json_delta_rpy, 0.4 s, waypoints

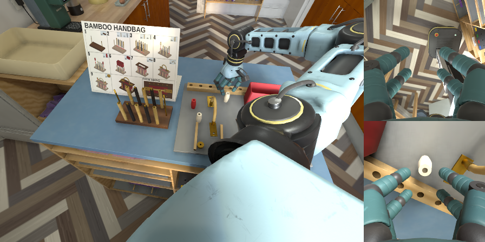R 286 -596 73, 0 -1 -100, 44 90 0, 38, tips 19 -26 131, 19 28 131, -19 27 131, -19 -27 131. L 343 279 370, 0 0 -100, 0 -100 0, 40, tips 19 28 131, 19 -28 131, -19 -28 131, -19 28 131. Base. Head -51 54. Camera 98 -57 567, 37 -45 -81, -77 -63 0

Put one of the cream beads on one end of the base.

{"right": {"position": {"x": 0.1, "y": 1.1, "z": -17.9}, "rotation": {"roll": 0.0, "pitch": 0.1, "yaw": -0.3}, "grip": 0.14, "thumb": {"thumb_x": 0.0, "thumb_y": 11.6, "thumb_z": -1.0}, "index": {"index_x": 0.0, "index_y": -14.3, "index_z": -2.0}, "middle": {"middle_x": 0.0, "middle_y": -14.3, "middle_z": -2.0}, "ring": {"ring_x": 0.0, "ring_y": 14.3, "ring_z": -2.0}}, "left": {"position": {"x": 0.4, "y": -0.1, "z": -0.2}, "rotation": {"roll": -0.1, "pitch": 0.0, "yaw": 0.0}, "thumb": {"thumb_x": 0.0, "thumb_y": -0.6, "thumb_z": 0.3}, "index": {"index_x": 0.0, "index_y": 0.5, "index_z": 0.5}, "middle": {"middle_x": 0.0, "middle_y": 0.5, "middle_z": 0.5}, "ring": {"ring_x": 0.0, "ring_y": -0.6, "ring_z": 0.5}}, "base": {"forward": 0.1, "left": 0.0, "turn_left": 0.0}}
